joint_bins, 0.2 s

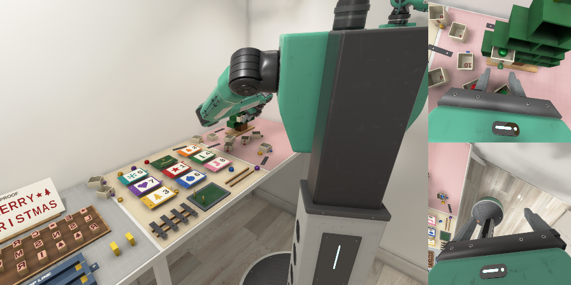R joints 129 58 -108 112 -65 98 -128, 492 -304 1244, 0 0 -100, 0 -100 0, 110. L joints 48 32 -58 89 19 -101 96, 681 295 887, 33 49 -81, 83 -56 0, 43. Torso joints 698. Base. Camera -631 201 1366, 88 20 -43, 20 -98 -6

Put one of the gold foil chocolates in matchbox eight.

128 128 128 128 128 128 128 255 128 128 128 128 128 128 128 52 128 128 128 128
